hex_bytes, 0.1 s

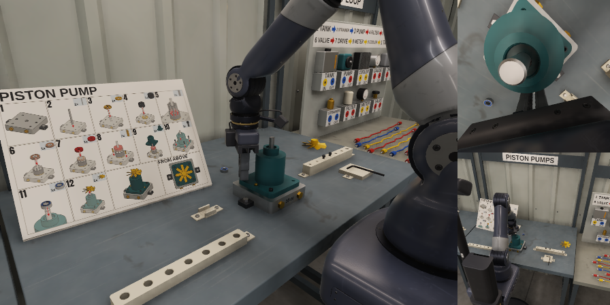R 40 296 659, 0 100 0, 12 0 -99, 8. Base. Camera 352, 0 34 94, 100 -1 0

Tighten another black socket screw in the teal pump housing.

8017F68017FC808A9DFFF800800800
